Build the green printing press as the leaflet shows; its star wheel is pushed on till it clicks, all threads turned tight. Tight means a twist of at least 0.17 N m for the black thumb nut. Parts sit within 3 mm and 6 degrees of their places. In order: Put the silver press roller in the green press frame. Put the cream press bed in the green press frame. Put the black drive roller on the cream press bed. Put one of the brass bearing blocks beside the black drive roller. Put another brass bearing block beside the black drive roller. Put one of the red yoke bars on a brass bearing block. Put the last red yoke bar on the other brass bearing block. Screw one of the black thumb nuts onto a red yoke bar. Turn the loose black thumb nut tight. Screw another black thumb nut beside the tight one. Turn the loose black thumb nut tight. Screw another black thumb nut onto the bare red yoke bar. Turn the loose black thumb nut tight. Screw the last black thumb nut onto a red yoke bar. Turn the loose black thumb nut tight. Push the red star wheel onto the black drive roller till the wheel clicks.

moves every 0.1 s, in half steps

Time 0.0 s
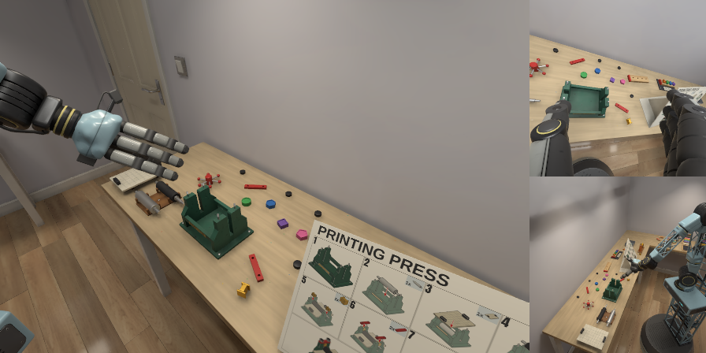C535 R439579383573563526559460430152t500408676i530590678m500590678r470590678e368449291

hold
R500496500
R500490500e500490500
R500480500e502478501
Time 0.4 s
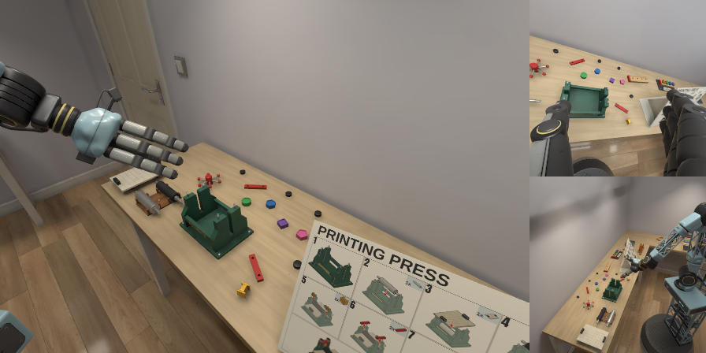C535 R438578383573563526559460430152t500408676i530590678m500590678r470590678e368448291

R500468500e503466503
R500460500e500460500
R500450500e495458493
R500450500e494458492
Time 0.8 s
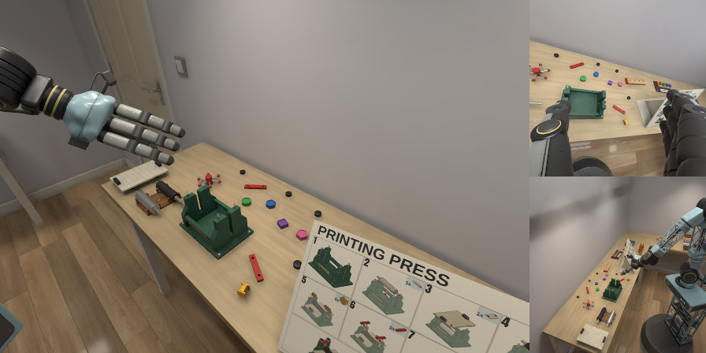C535 R439568383573563526559460430152t500408676i530590678m500590678r470590678e367440290

R500452500e495458493
R500460500e500458500
R500460500e502458501
R501458498e502458501
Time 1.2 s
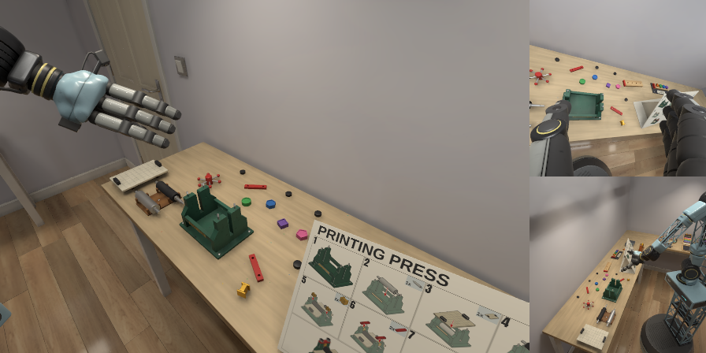C535 R439559383573563526559460430152t500408676i530590678m500590678r470590678e367432290

R500456500e500458500
R500460500e502458501
R500458500e500458500
R500456500e500458500
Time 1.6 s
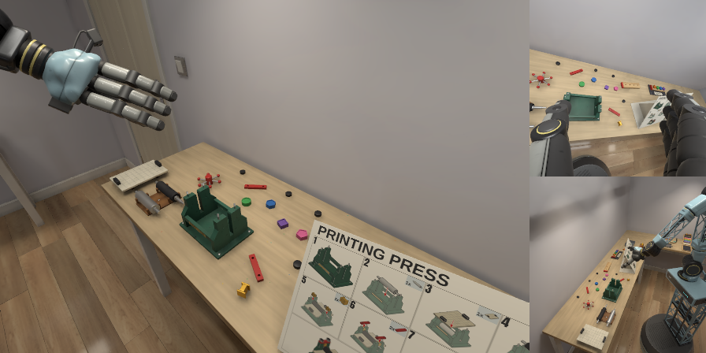C535 R439550383573563526559460430152t500408676i530590678m500590678r470590678e367422290

R500458500e500458503
R500460500e500458503
R503460500e502458501
R500458500e502458501
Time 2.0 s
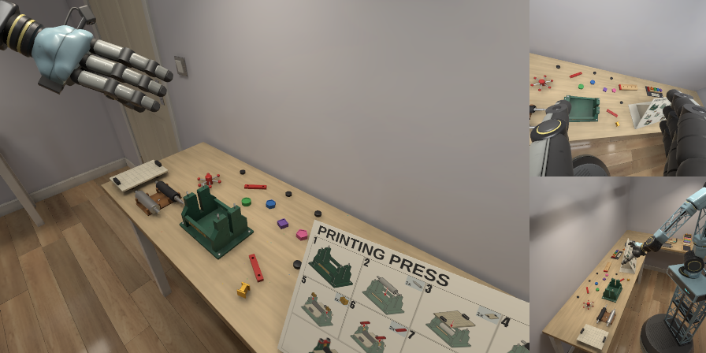C535 R439541383573563526559460430152t500408676i530590678m500590678r470590678e367413290

R499458502e500458500
R500458500e500458500
R500458500e500458500
R500458500e502458501
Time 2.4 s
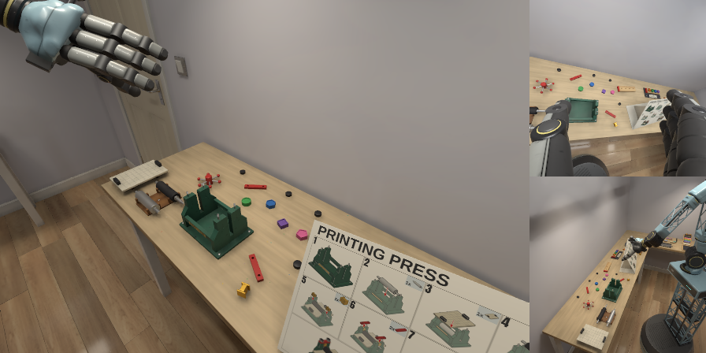C535 R438532383573563526559460430152t500408676i530590678m500590678r470590678e367404290

R500460500e503458503
R500466500e505458507
R500474500e508464512
R500486500e506478508
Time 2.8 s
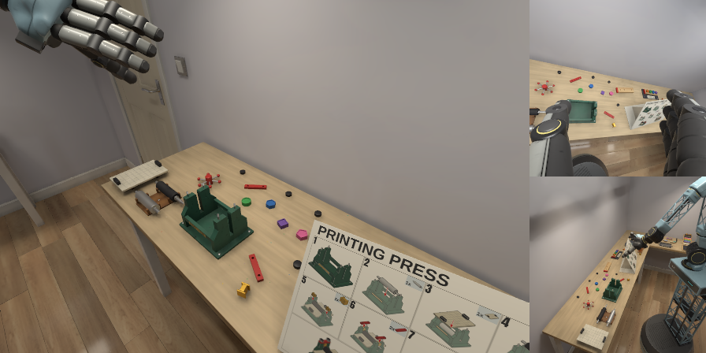C535 R438525383573563526559460430152t500408676i530590678m500590678r470590678e368396291

hold
hold
hold
hold
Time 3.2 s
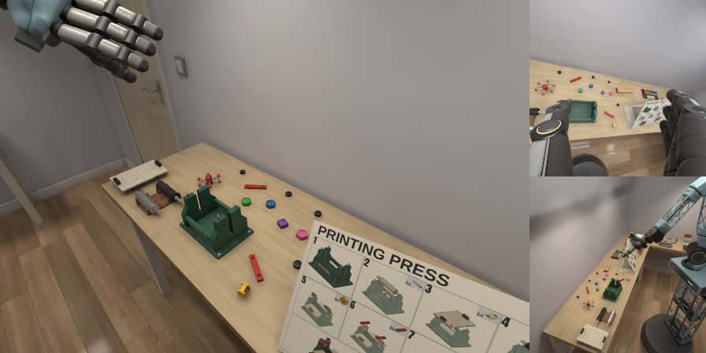C535 R438525383573563526559460430152t500408676i530590678m500590678r470590678e368395291

hold
B501500498
B505500490
B511500476
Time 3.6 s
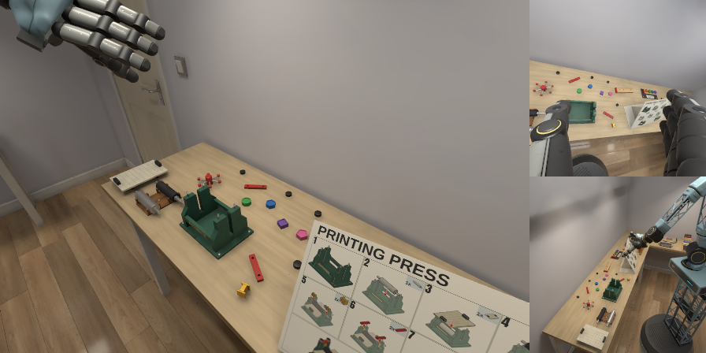C535 R441525383574563525557460428152t500408676i530590678m500590678r470590678e369395292

R503500502 B517499462
R504500501 B522499450
B526499441
B529498434
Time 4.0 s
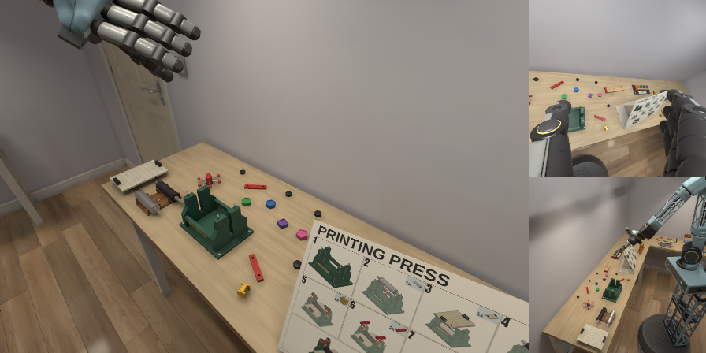C535 R460525379577563513546460420152t500408676i530590678m500590678r470590678e374395300

R502500501 B531498430
B531498431
B530498434
B527498439
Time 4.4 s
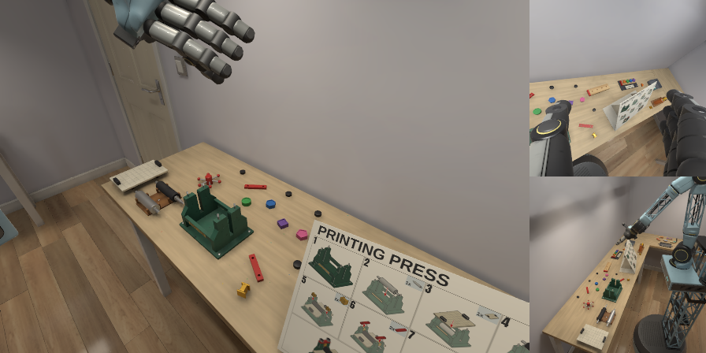C535 R484525369578563497529460413152t500408676i530590678m500590678r470590678e383395309

B524499448
B519499460
B513499472
B506500485
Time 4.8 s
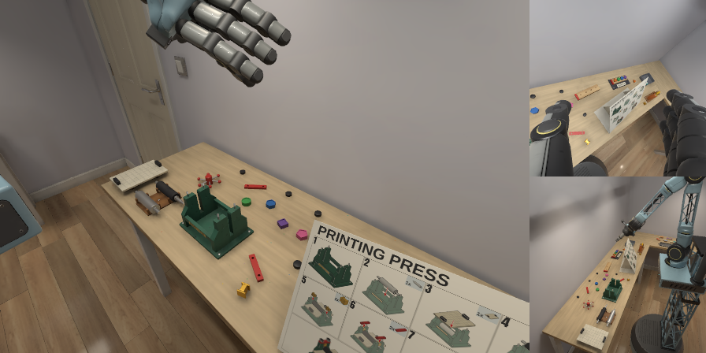C535 R497525363577563489519460410152t500408676i530590678m500590678r470590678e390395315

R496498501
hold
hold
hold
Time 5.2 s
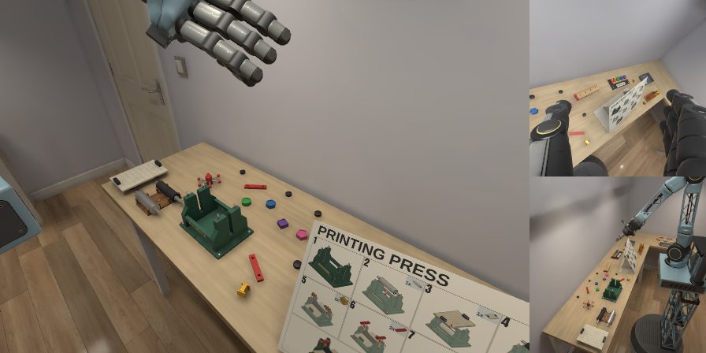C535 R496525363577563488519460410152t500408676i530590678m500590678r470590678e391395315

hold
R500500498
hold
hold
hold
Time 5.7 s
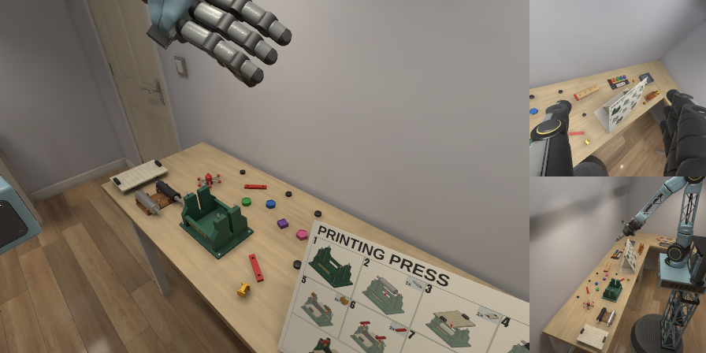C535 R496525363577563488519460410152t500408676i530590678m500590678r470590678e391395315

E512503
E538510
E572519
E599526
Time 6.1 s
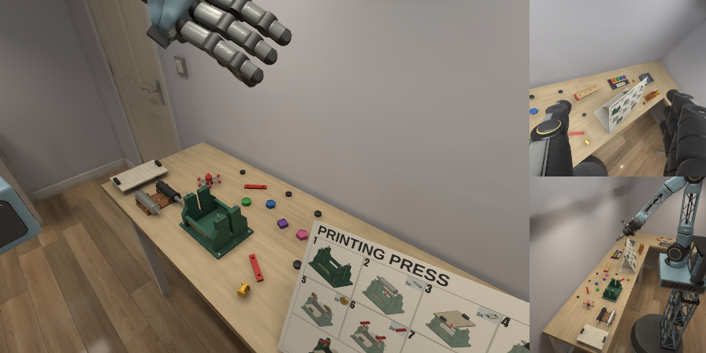C535 R496525363577563488519460410152t500408676i530590678m500590678r470590678e391395315

E610528
E600526
E572519
hold
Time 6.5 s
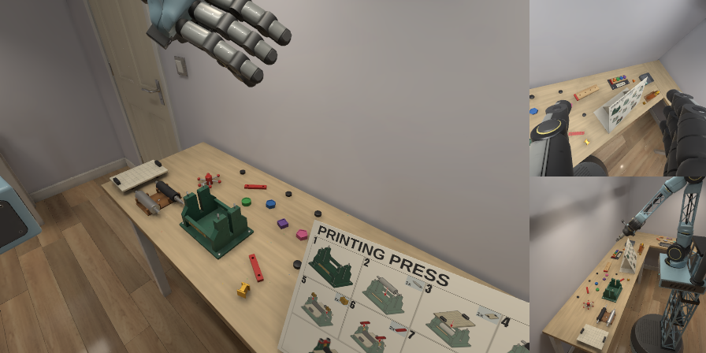C535 R496525363577563488519460410152t500408676i530590678m500590678r470590678e391395315

hold
hold
hold
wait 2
R499500504499500501500
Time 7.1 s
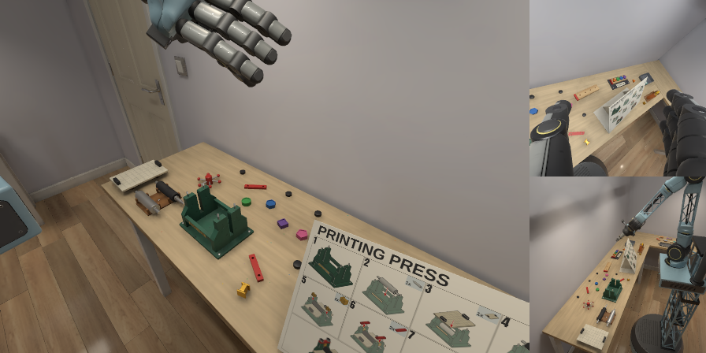C535 R496525363577563488519460410152t500408676i530590678m500590678r470590678e391395315

R492502527494496506500t500503500i500496500m500496500r500496500
R483508552487492510500t500507500i500493500m500493500r500493500
R472526574481488515500t500510500i500490500m500490500r500490500
R462546584476484521500t500510499i500490499m500490499r500490499
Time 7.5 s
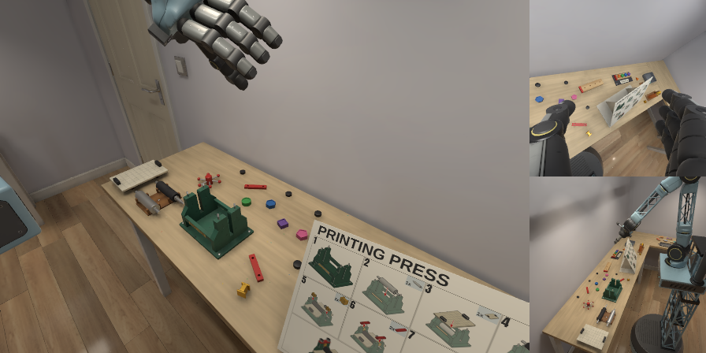C535 R491529375572568486528453416141t500416677i530581679m500581679r470581679e396396319

R456558584474480522500t500509499i500490499m500490499r500490499
R450562581477478519500t500508500i500490500m500490500r500490500
R446564577477476517500t500507500i500490500m500490500r500490500
R444566571477476514500t500507500i500489500m500489500r500489500
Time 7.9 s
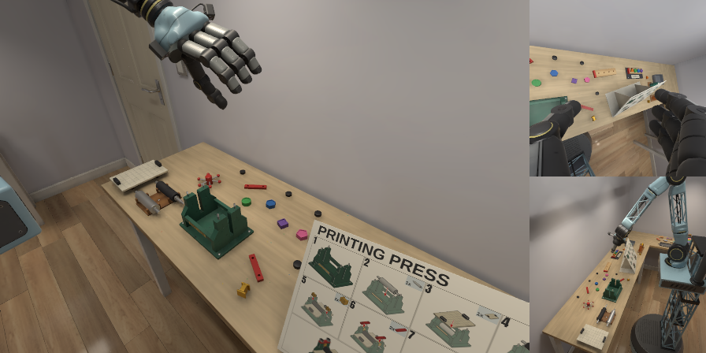C535 R480542392565574484548444432119t500425676i530568678m500568678r470568678e412400332

R444570568480474511500t500507500i500489500m500489500r500489500
R441570565483472508500t500508499i500489500m500489500r500489500
R438570563486468505500t500508499i500489500m500489500r500489500
R437572558486466503500t500509499i500488500m500488500r500488500e542544576
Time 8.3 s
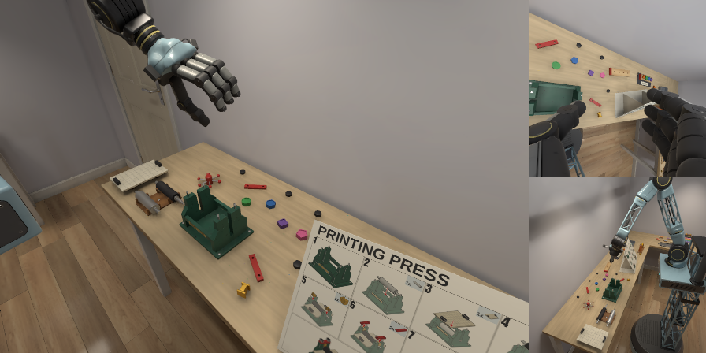C535 R467558406565575488563438452097t500434676i530555678m500555678r470555678e423408348

R435574557486466500500t500509500i500488500m500488500r500488500
R434574555487466498500t500510500i500488500m500488500r500488500
R431572552487466498500t500510500i500488500m500488500r500488500
R430574548489466500500t500510500i500489500m500489500r500489500
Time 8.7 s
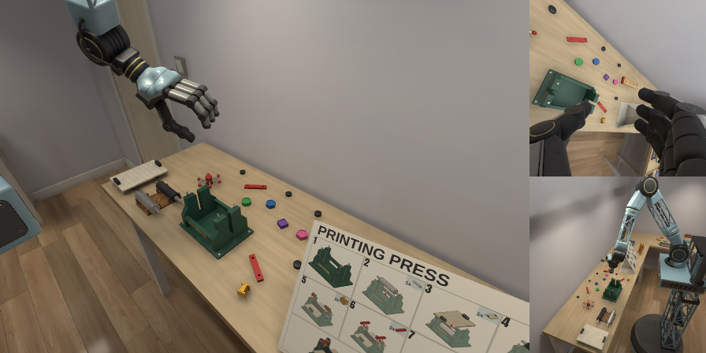C535 R453573417568574496571434476072t500445676i530541678m500541678r470541678e429419367

R431574547487466501500t500510500i500495500m500495500r500495500
R431574547487466504500t500511500i500496500m500496500r500496500
R428574544486466505500t500512500
R429574541484466510500t500512500
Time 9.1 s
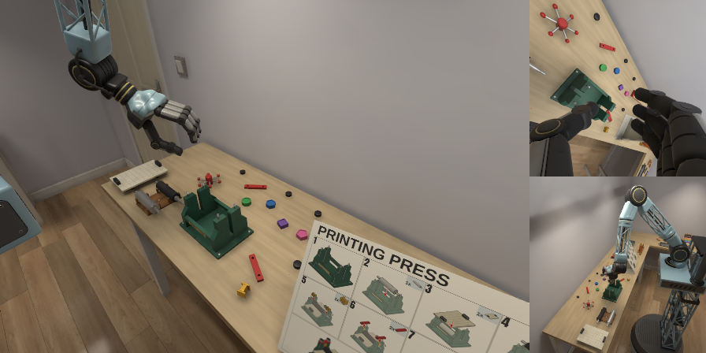C535 R438590427566575505575434502055t500457676i530536678m500536678r470536678e429432385

R429574538484466515500t500506499i500495499m500495499r500495499e509556553
R427574537483468519500t500501500i500499500m500499500r500499500e515554544
R427572534484468524500t500501500e519552537
R426572533483468528500t500506499i500498500m500498500r500498500
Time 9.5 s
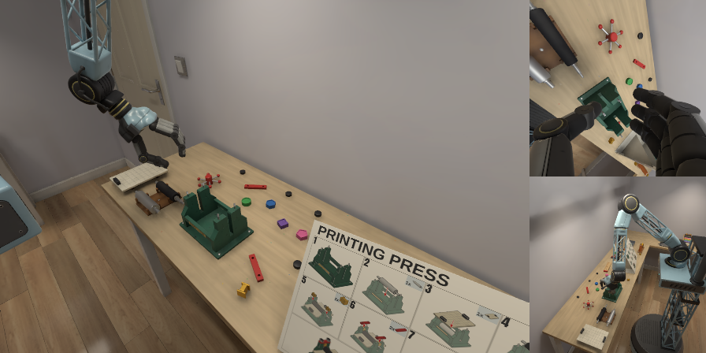C535 R422606435552585509580447529049t500461676i530534678m500534678r470534678e431445396

R426574530482468534500t500515497i500493499m500493499r500493499
R426574527482468536500t500501500i500501500m500501500r500501500
R427574523482468539500
R426574521484468541500t500494502
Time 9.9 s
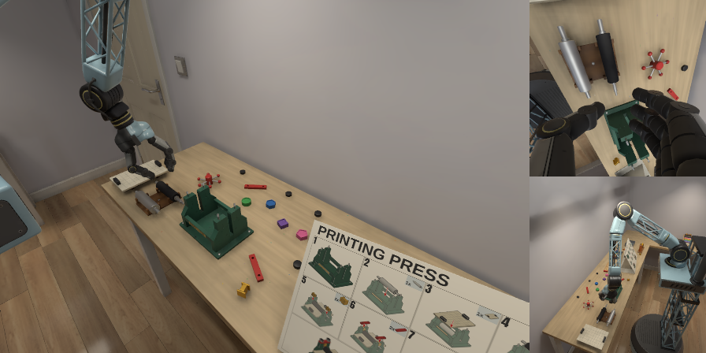C535 R405622441528596505580474554045t500465675i530533678m500533678r470533678e437457401

R425574517487470541500
R428574511489472538500
R436566503492476532500
R452556499495480524500
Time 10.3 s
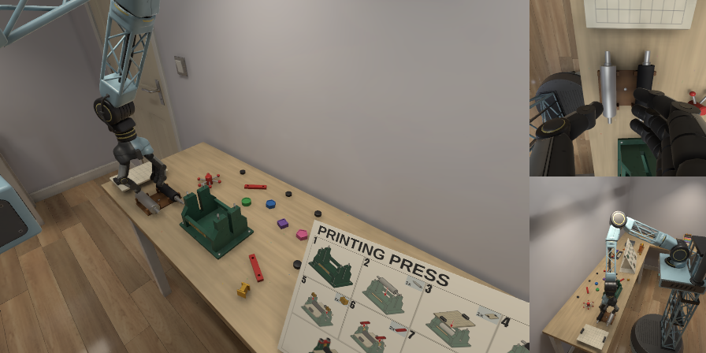C535 R391636442505600500573496569048t500463676i530534678m500534678r470534678e446474406

R475532500
hold
R500498500501500501500
hold
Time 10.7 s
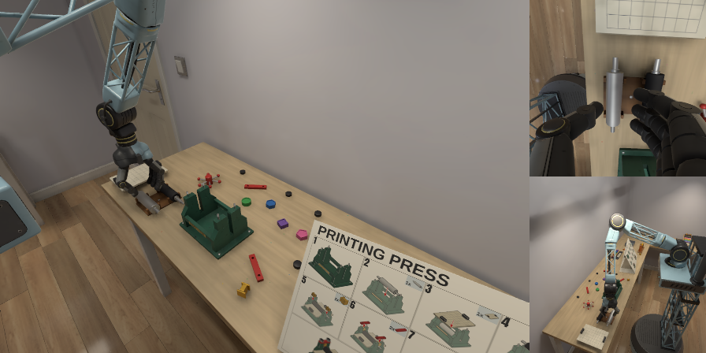C535 R387640442500600500569500572048t500463676i530534678m500534678r470534678e448479407

R500502497
R497518489
R496534482e503528509
R497544486
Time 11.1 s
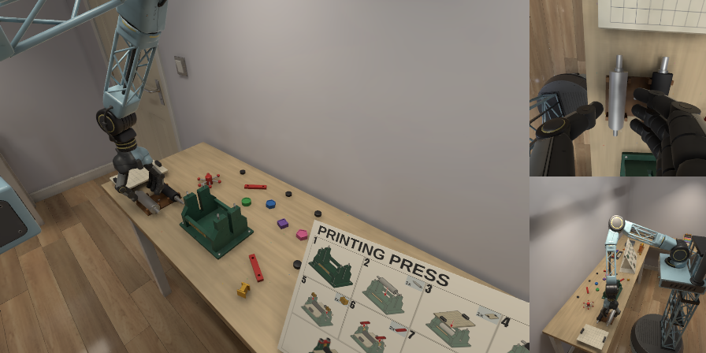C535 R387645440500600500569500572048t500463676i530534678m500534678r470534678e448482408

R501544496
R500536500
R500526500t500502500i500499500m500499500r500499500
R501516499t500506500i500495500m500495500r500495500
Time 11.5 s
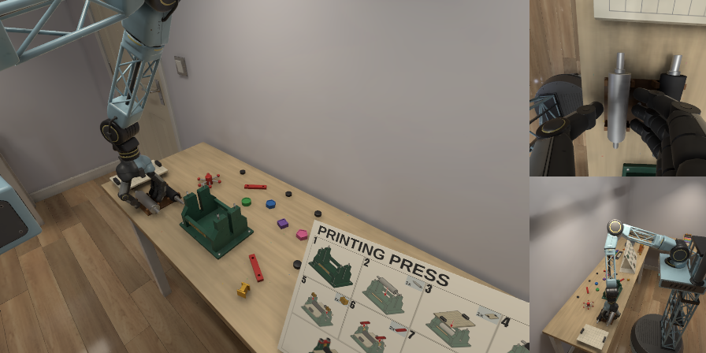C535 R387652440500600500569500572047t500464676i530534678m500534678r470534678e448488410

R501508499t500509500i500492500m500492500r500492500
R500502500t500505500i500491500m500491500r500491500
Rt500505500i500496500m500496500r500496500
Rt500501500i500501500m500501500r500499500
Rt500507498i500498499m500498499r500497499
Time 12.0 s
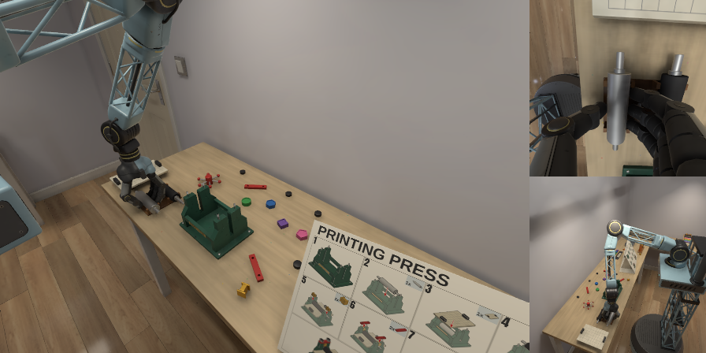C535 R387653440500600500569500572034t500470676i530527678m500527678r470527678e447489410

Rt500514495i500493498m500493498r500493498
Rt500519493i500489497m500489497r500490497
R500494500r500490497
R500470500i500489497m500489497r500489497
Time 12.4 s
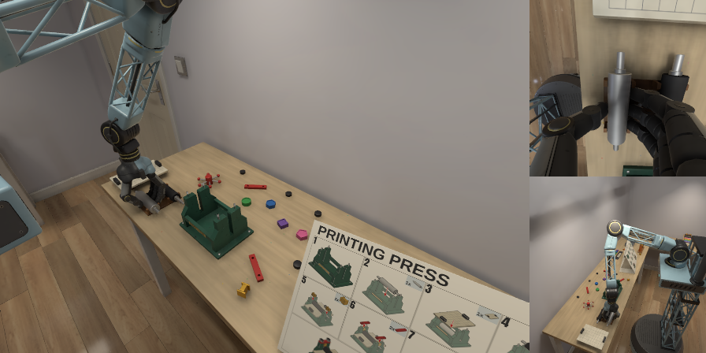C535 R387653440500600500569500572030t500473675i530526678m500527678r470527678e447489410

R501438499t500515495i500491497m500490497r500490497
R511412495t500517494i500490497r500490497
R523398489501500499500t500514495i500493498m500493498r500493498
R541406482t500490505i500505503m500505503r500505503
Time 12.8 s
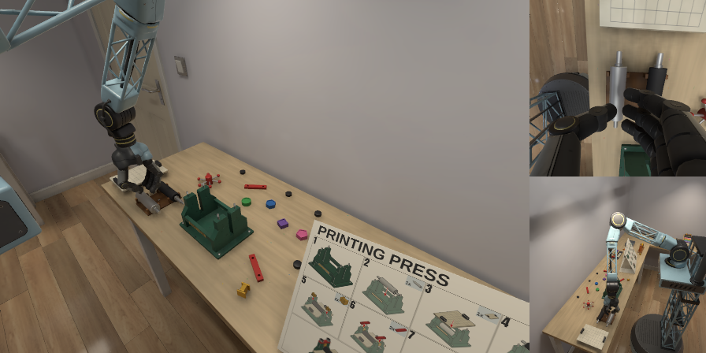C535 R389636439500600501569499572006t500488670i530517675m500517675r470517675e449474404

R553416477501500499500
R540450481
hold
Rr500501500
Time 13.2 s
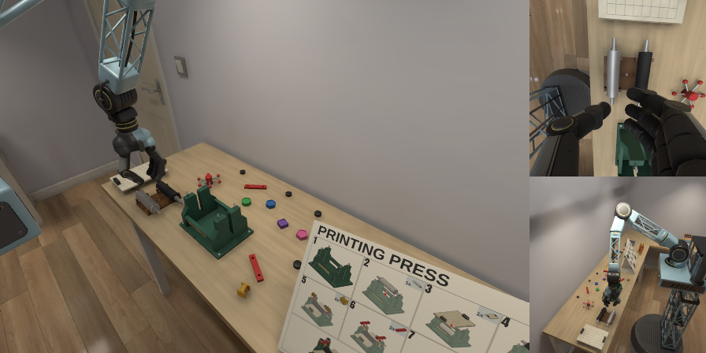C535 R397624435501600502569498572024t500476676i530523678m500523678r470523678e453463394

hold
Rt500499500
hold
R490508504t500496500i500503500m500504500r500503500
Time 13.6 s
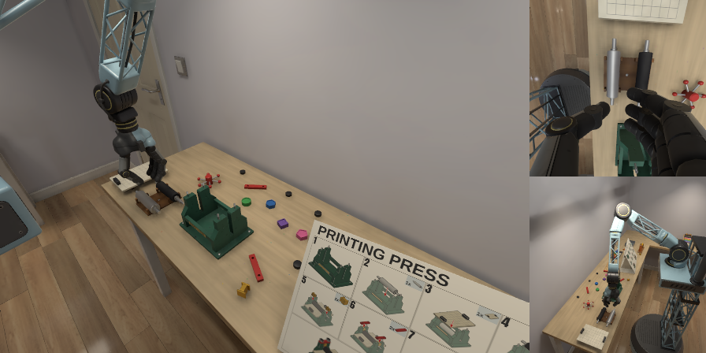C535 R397625435501600502569498572025t500475676i530523678m500523678r470524678e453463394

R477518511t500493500i500507500m500507500r500507500
R469542516499500501500t500490500i500510500m500510500r500510500
R463566519t500491500i500509500m500508500
R469574516499500501500r500505500
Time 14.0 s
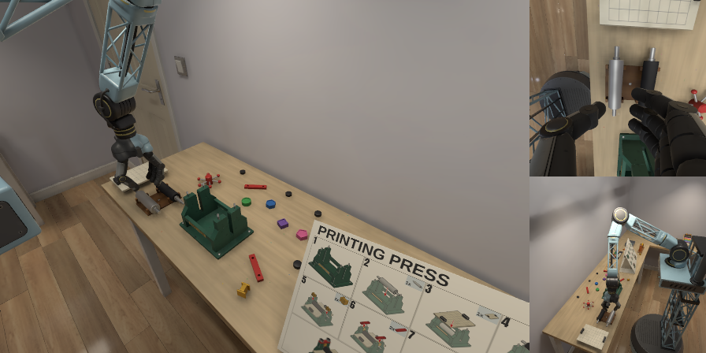C535 R392631438501600501569499572040t500468676i530531678m500531678r470531678e450472402

R476564509499500501500
R486540505m500501500
hold
hold
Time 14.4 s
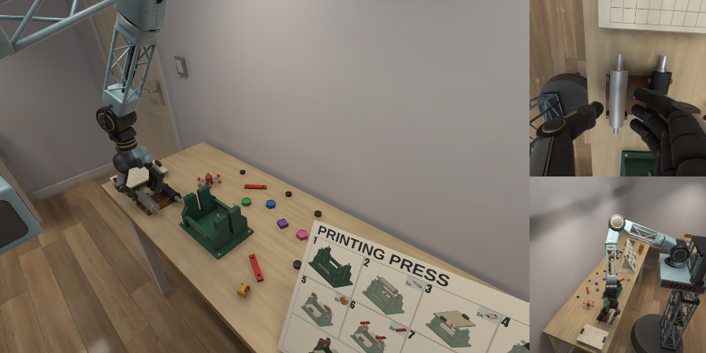C535 R387643440500600500569500572047t500463676i530535678m500534678r470534678e447480407

hold
R501508499
R501518499
R500530500
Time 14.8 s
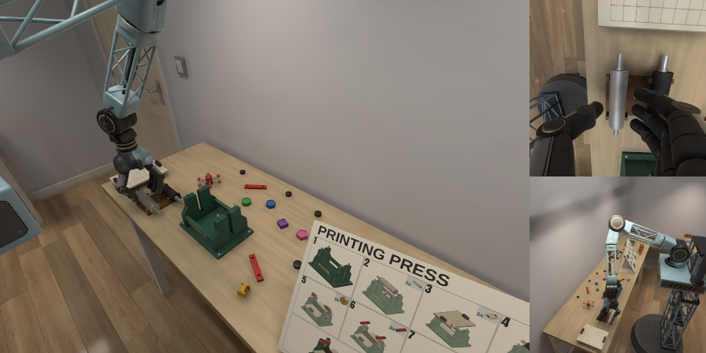C535 R387644440500600500569500572048t500463676i530535678m500534678r470534678e447482408

R500538500
R500536500
R500528500t500503500i500498500m500498500r500498500
R500516500t500506500i500494500m500494500r500494500
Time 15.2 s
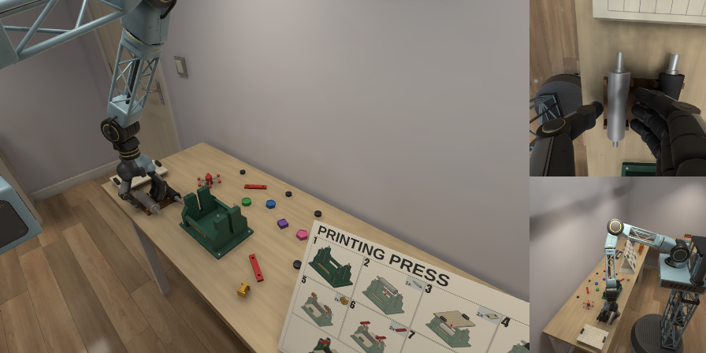C535 R387652440500600500569500572047t500463676i530535678m500534678r470534678e447487410

R499508499t500509500i500491500r500491500
R500502500t500506500i500495500m500495500r500495500
Rt500506500i500495500m500495500r500494500
Rt500503499i500499499m500499499r500498499
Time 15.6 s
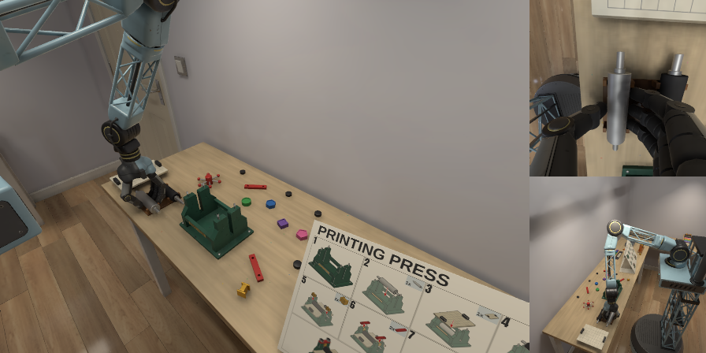C535 R387653440500600500569500572033t500471676i530527678m500527678r470527679e447488411

Rt500507498i500496499m500497499r500496499
Rt500512496i500495498m500495498r500494498
Rt500515495i500493498m500493498r500492498
R500494500t500517494i500491498m500492498r500490497
R500470500t500518494m500491498r500490497
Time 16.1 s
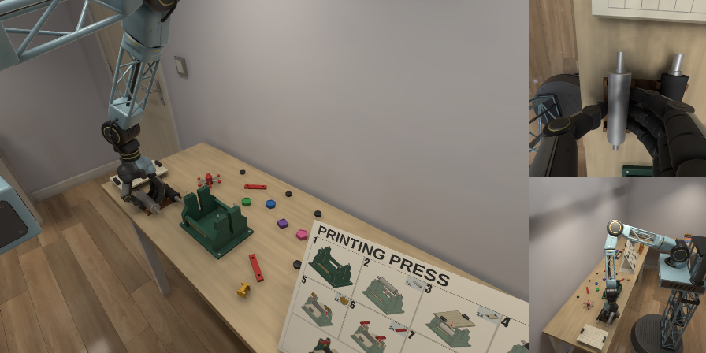C535 R387653440500600500569500572031t500472676i530526678m500527678r470527678e446488411

R501438499r500490497
R511410495501500499500t500519493i500489497m500490497r500489497
R523398489e519414451
R540400481501500499500e527414438
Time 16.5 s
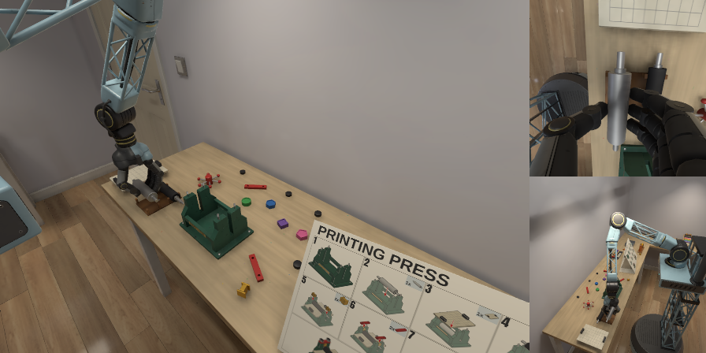C535 R389639439500600501569499572030t500473676i530526678m500526678r470526678e448474404

R556410474501500499500e531418431
R570422469501500499500e535426424
R580434465500500497500e537434423
R587446461500500497500
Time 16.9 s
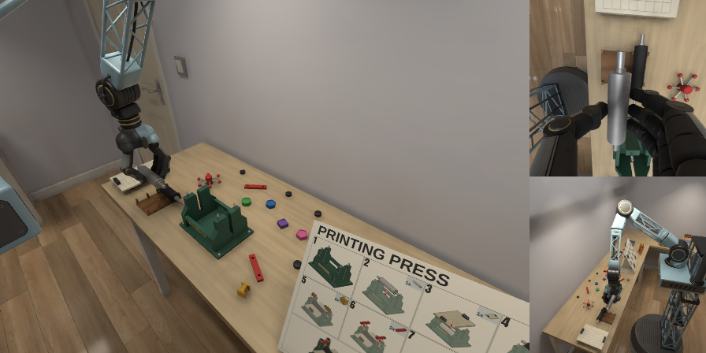C535 R403620433502600503569497572030t500473676i530526678m500526678r470526678e456457388

R591454459503500497500
R593462458
R594468456501500499500
R597476457501500496500
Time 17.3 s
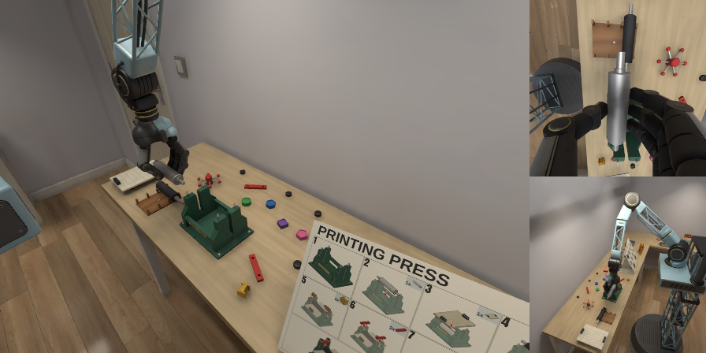C535 R423611424504600505569494572030t500473676i530526678m500526678r470526678e463447371

R597480457
R597486457503502497500
R598494455
R594508457501500499500
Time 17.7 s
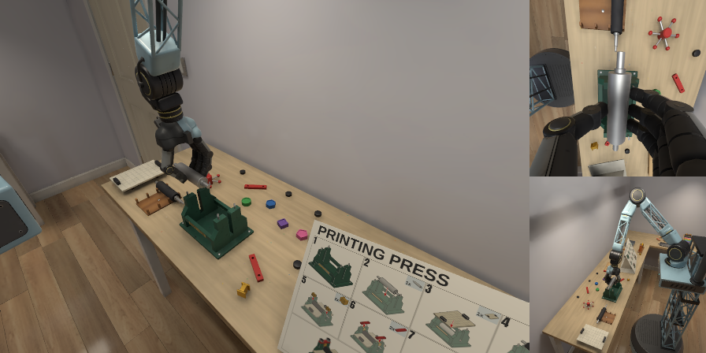C535 R444609415505600506569492572030t500473676i530526678m500526678r470526678e469442355

R586524462500500497500
R551546478
R519556490500500497500e527546519
R499540499e517534520
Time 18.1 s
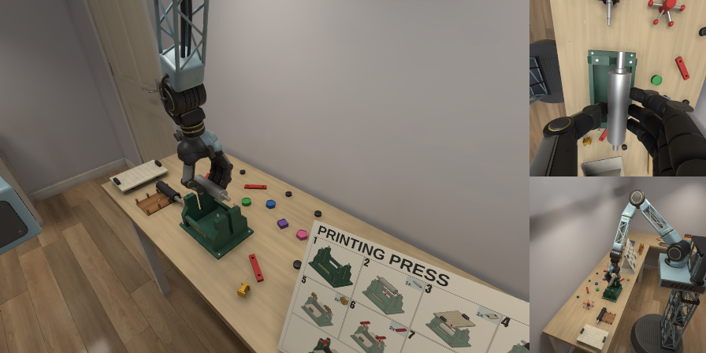C535 R456618409506600507569491572030t500473676i530526678m500526678r470526678e476448352

Re503512509
hold
hold
hold
